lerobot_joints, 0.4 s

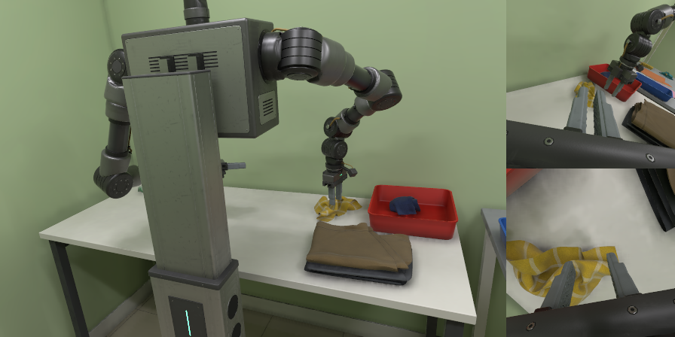R joints 70 30 -114 85 -53 -16 71, 491 -264 87, 4 -1 -100, -95 31 -4, 42. L joints -9 22 -14 106 -38 7 24, 427 94 230, 54 -84 -7, -83 -55 14, 10. Torso joints 931. Base. Camera -789 -499 636, 87 39 -30, 39 -92 -8
{"right_j1.pos": 70.3, "right_j2.pos": 30.4, "right_j3.pos": -114.5, "right_j4.pos": 84.7, "right_j5.pos": -52.8, "right_j6.pos": -16.0, "right_j7.pos": 71.2, "right_grip.pos": 39, "left_j1.pos": -8.6, "left_j2.pos": 22.2, "left_j3.pos": -14.1, "left_j4.pos": 106.0, "left_j5.pos": -38.3, "left_j6.pos": 6.5, "left_j7.pos": 23.8, "left_grip.pos": 9, "t1.pos": 931.3, "forward.pos": 0.0, "left.pos": 0.0, "turn_left.pos": 0.0}

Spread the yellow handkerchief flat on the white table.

{"right_j1.pos": 65.6, "right_j2.pos": 27.6, "right_j3.pos": -112.7, "right_j4.pos": 81.5, "right_j5.pos": -52.7, "right_j6.pos": -16.5, "right_j7.pos": 77.8, "right_grip.pos": 39, "left_j1.pos": -8.6, "left_j2.pos": 22.1, "left_j3.pos": -14.1, "left_j4.pos": 106.0, "left_j5.pos": -38.3, "left_j6.pos": 6.5, "left_j7.pos": 23.7, "left_grip.pos": 9, "t1.pos": 931.3, "forward.pos": 0.1, "left.pos": 0.0, "turn_left.pos": 0.0}
